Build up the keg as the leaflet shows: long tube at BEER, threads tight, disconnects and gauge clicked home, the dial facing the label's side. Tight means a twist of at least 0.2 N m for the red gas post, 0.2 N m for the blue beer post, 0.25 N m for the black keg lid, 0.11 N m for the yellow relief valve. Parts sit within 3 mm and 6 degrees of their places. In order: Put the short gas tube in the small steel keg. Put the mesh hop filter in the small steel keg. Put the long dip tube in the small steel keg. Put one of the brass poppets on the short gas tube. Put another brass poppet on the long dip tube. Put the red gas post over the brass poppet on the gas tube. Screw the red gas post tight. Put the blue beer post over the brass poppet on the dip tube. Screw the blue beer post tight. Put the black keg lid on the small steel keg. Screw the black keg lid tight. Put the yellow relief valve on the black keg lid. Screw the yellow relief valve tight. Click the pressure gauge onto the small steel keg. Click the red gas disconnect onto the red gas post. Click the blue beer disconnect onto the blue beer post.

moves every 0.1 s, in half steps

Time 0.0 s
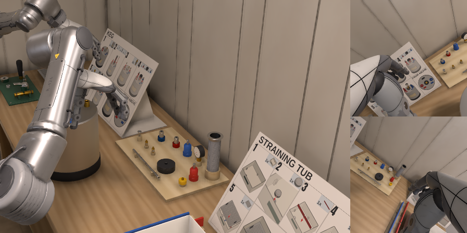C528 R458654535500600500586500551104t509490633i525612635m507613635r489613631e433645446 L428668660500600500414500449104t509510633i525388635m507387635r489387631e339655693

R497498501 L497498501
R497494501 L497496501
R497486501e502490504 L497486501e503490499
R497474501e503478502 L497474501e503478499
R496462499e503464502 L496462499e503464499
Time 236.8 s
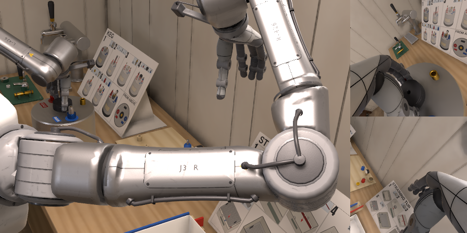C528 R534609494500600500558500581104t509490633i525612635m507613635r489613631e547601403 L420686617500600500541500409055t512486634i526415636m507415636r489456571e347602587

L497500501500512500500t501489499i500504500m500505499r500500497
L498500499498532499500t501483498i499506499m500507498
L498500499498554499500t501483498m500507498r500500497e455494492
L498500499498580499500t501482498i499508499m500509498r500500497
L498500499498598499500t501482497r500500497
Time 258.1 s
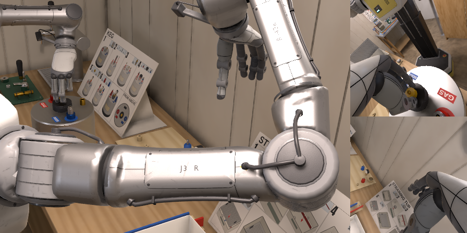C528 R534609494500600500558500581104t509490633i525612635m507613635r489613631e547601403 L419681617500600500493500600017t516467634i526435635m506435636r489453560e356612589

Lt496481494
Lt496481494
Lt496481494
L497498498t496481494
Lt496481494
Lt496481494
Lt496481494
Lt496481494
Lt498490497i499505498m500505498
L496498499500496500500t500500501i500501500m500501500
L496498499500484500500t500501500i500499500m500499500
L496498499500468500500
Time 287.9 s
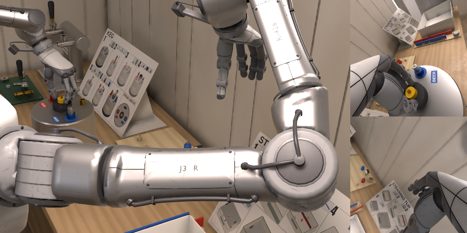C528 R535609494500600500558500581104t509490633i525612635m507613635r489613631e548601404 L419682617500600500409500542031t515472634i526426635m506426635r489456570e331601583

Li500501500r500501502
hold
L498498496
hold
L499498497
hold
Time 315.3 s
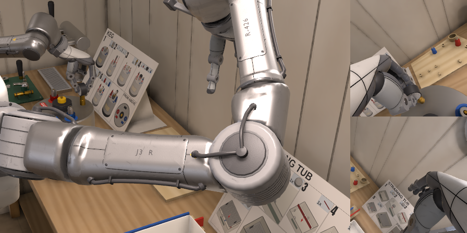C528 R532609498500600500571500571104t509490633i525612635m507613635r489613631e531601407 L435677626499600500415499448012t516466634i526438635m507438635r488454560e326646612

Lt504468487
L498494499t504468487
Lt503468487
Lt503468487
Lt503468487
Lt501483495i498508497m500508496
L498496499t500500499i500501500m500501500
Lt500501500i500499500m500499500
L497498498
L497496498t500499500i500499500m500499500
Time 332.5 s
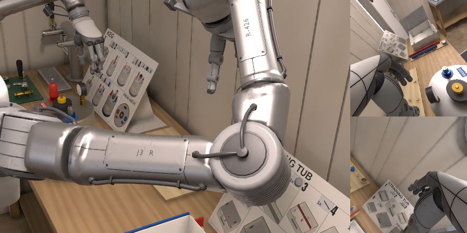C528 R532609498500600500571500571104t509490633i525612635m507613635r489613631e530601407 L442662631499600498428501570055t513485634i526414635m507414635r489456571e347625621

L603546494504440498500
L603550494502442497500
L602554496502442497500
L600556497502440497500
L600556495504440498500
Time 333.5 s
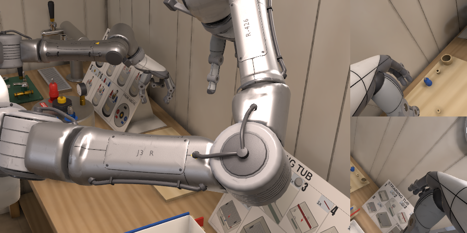C528 R532609498500600500571500571104t509490633i525612635m507613635r489613631e530601407 L495690631499600498404499472055t513485634i526414635m507414635r489456571e382645615

L592572496504440498500
L588574494504440498500
L575576495506444499500e609536426
L563574496504450501500
L543564497504460501500
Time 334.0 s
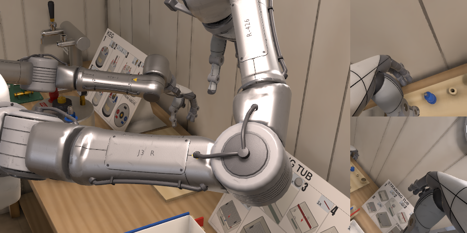C528 R533609498500600500571500571104t509490633i525612635m507613635r489613631e530601407 L516709630500600498430498428055t513485634i526414635m507414635r489456571e410655598

L522552496504470498500
L508538498504480498500
L500528500503488499500
L498516499
hold
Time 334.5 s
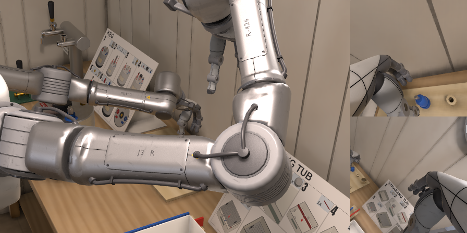C528 R532609498500600500571500571104t509490633i525612635m507613635r489613631e530601407 L520718630500600499443499418055t513485634i526414635m507414635r489456571e418659589

hold
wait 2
L496498499
hold
L493498500
hold
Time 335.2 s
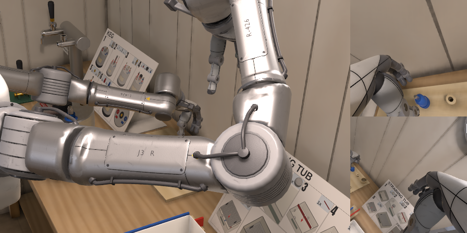C528 R532609498500600500571500571104t509490633i525612635m507613635r489613631e530601407 L520719630500600500443500418055t513485634i526414635m507414635r489456571e418659589

hold
hold
L496538499t501496500i500504500m500503500
L496574499t501493500i500507500m500507500
L497572498t502490500i500510500m500510500
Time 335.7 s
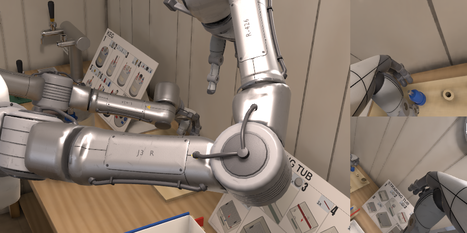C528 R532609498500600500571500571104t509490633i525612635m507613635r489613631e530601407 L520729630500600499443499418045t514480634i526419636m507419635r489456571e419662586

L497540498t502489500i500511500m500511500
L496518499t502490500i500511500m500511500
L493508500t501491500i500511500m500511500
L496502499t501491500i500506500m500507500
Lt501493500i500506500m500505500
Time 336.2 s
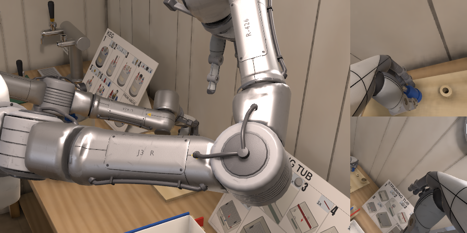C528 R532609498500600500571500571104t509490633i525612635m507613635r489613631e530601407 L520733630500600500443500418020t515469635i526432636m507432636r489456571e421664583

Lt500496499i499504499m500502499
Lt501485494i498509496m499507496r500500497
Lt503474489i497514494m499513493
Lt503471488i498515494m499513494r500500497
Lt503471489i498516495r500500497
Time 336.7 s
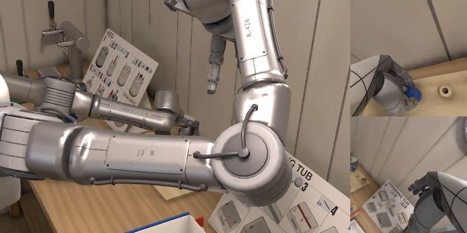C528 R532609498500600500571500571104t509490633i525612635m507613635r489613631e530601407 L520733630500600500443500418017t516467633i526433635m506434634r489456568e421664583

Lt502472490m500513495r500500497
Lt502473490r500500497
Lt502472489r500499497
Lt502472489r500499497
L496492499t502472489r500499497
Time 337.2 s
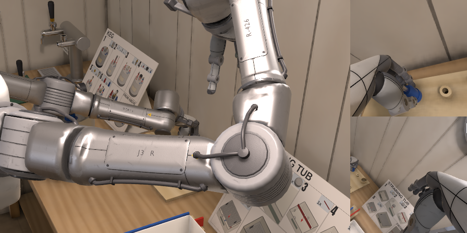C528 R532609498500600500571500571104t509490633i525612635m507613635r489613631e530601407 L520733630500600500443500418017t516467633i527434636m507434635r489455563e421664583

L496482499t502472489r500499497
L496470499500506500500t502472489i496516494
L496458499500514500500t502472489r500499499
L494440498500524500500t502472489r500499499e477474542
L494422498500532500500t502472489
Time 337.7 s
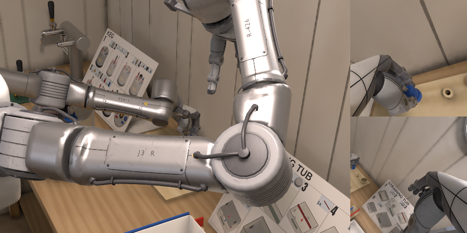C528 R532609498500600500571500571104t509490633i525612635m507613635r489613631e530601407 L520722630500600501433500426017t516467633i525433636m507434635r489454560e416661589

L491410499500538500500t502472489
L488406497498540499500t502472489
L480406494497540501500t502472489
L473406494497540501500t502472489
L463410490497540501500t502472489e456448548
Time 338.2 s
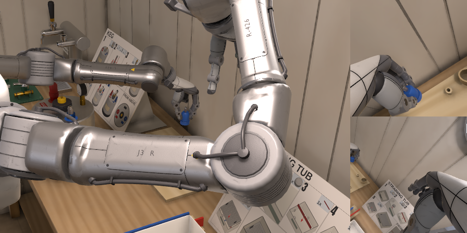C528 R532609498500600500571500571104t509490633i525612635m507613635r489613631e530601407 L516699629500600501412501453017t516467633i525433636m507434635r489454560e405651603

L453416488497540501500t502472489
L443422484499542502500t502472489
L436428481499542502500t502472489
L428438478497542501500t502472489
L422448477497540501500t502472489
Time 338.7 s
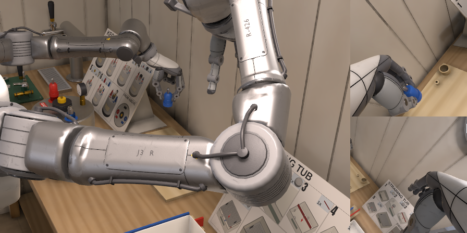C528 R532609498500600500571500571104t509490633i525612635m507613635r489613631e530601407 L502682624500600501401500485017t516467633i525433636m507434635r489454560e389641614

L417454476497540501500t502472489
L415462477497540501500t502472489
L411470474497542501500t502472489
L410476473498542503500t502472489
L410480473498540503500t502472489
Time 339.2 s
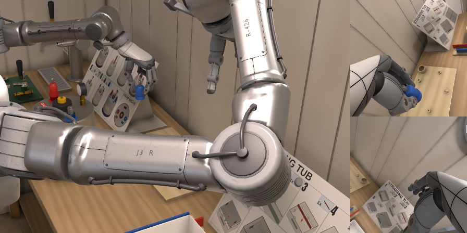C528 R532609498500600500571500571104t509490633i525612635m507613635r489613631e530601406 L478673617501600501403500525017t516467633i525433636m507434635r489454560e369635620

L410484473496540502500t502472489
L408488472497542501500t502472490e437482504
L408490472499542502500t502472490e438478502
L408488472498540503500t502472489
L408492472498540503500t502472489
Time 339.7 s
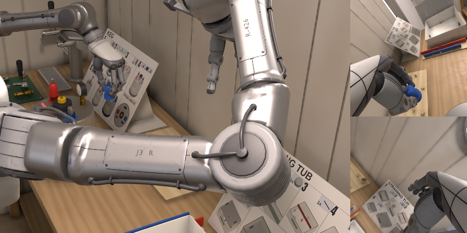C528 R532609498500600500571500571104t509490633i525612635m507613635r489613631e530601407 L455670610501600501418500557017t516467634i525433636m507434635r489454560e350630621

L408492472496542502500t502472489
L408496472496540502500t501472489
L411498474499538502500t501472489
L419504474499536502500t501472489
L437508479498530503500t501472489
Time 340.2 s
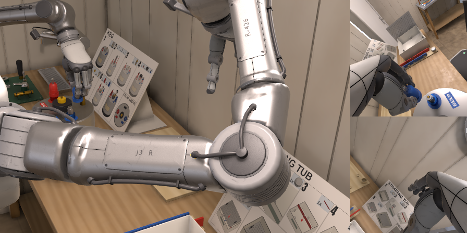C528 R532609498500600500571500571104t509490633i525612635m507613635r489613631e530601407 L435670604501600501440500580017t516467634i525433636m507434635r489454560e335627618

L457512485498522503500t501472489i498516494
L476514493499514502500t501472489
L488514497t501472489
L497508498499502502500t501472489
L498502499t501472489
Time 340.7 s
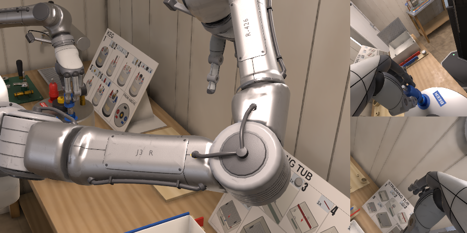C528 R532609498500600500571500571104t509490633i525612635m507613635r489613631e530601407 L429673602500600500450500586017t516467634i526434635m507434635r489454560e332627617

L498500499t501472489
Lt501472489
Lt501472489
Lt501472489
Lt501472489
Lt501472489
L499498497t501472489
Lt501472489
L499498497t501472489
Lt501472489
Lt501472489
Lt501472489
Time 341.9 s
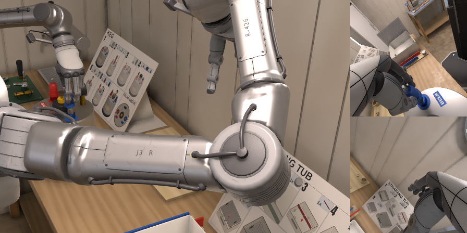C528 R532609498500600500571500571104t509490633i525612635m507613635r489613631e530601407 L429673602500600500450500586017t516467634i526434635m507434635r489454560e333628618

L500500500t501472489
L502500501496500502500t501472489
L502502501495500504500t501472489
L501502503497500505500t501472489
Lt501472489
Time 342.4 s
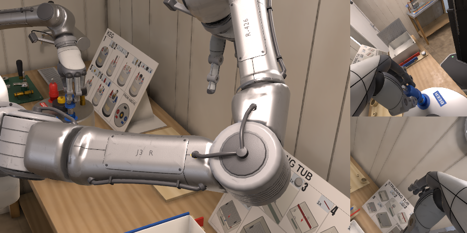C528 R532609498500600500571500571104t509490633i525612635m507613635r489613631e530601407 L429674603497600498449501586017t516467634i526434635m507434635r489454560e335628618

L498500499t501472489
L499504497t501472489
L498506499t501472489
L498506499t501472489
L498508499t501472489
